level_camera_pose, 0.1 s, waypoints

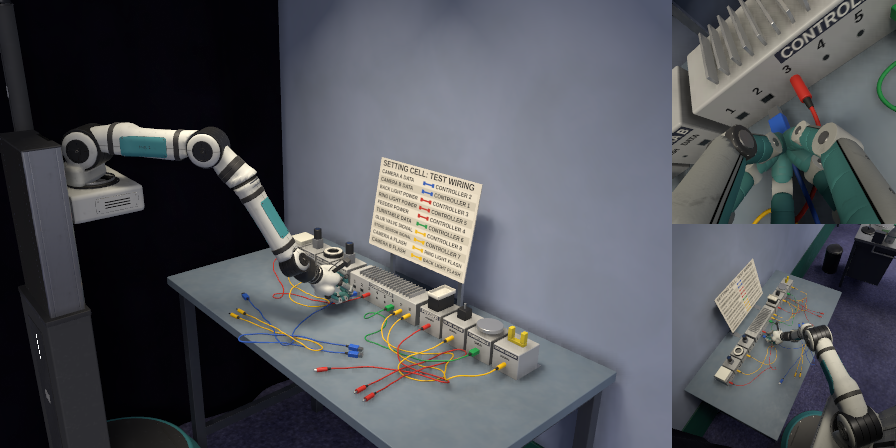R 28 885 1796, 61 62 49, -48 78 -39, 2, tips 0 -8 145, 11 -4 146, 7 7 146, -7 7 146, -11 -4 146. Base. Camera 1748, 0 34 94, 100 0 0
R507721699561562549452578461002t500500500i500500500m500500500r500500500l500500500 B500500500

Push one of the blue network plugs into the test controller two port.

R508722700563557553456582464000t500506496i488504493m491491493r509491492l512504493
